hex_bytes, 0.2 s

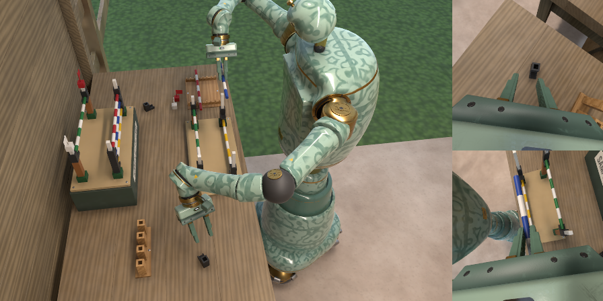R -12 902 1199, 6 87 -49, -99 0 -13, 11. L -72 1092 634, 25 87 -43, -88 1 -48, 38. Base. Camera 1188, 0 74 67, 100 0 0

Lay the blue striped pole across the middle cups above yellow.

A157F793F800800800F0184F8BC93A8357F37BEA8A800800800
